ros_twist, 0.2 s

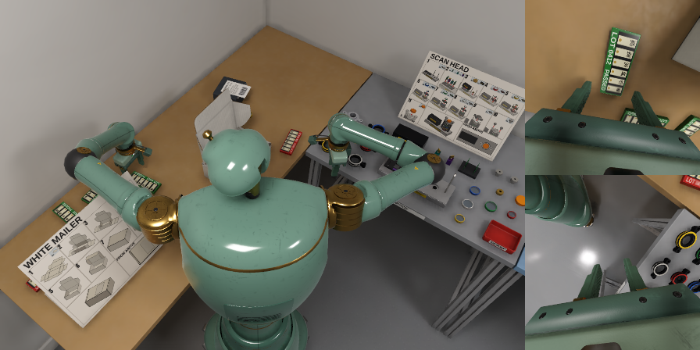R 363 -301 1043, -1 0 -100, 100 0 -1, 40. L 498 426 927, 0 0 -100, -84 54 0, 73. Base. Camera -571 27 2301, 59 -5 -81, -8 -100 0

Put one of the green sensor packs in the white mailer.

right_twist: {linear: {x: 0.000, y: 0.000, z: 0.000}, angular: {x: 0.00, y: 0.00, z: 0.00}}
right_gripper: {position: 0.040}
left_twist: {linear: {x: -0.008, y: 0.007, z: -0.143}, angular: {x: 0.00, y: 0.00, z: 0.00}}
left_gripper: {position: 0.073}
cmd_vel: {linear: {x: 0.000, y: 0.000}, angular: {z: 0.00}}
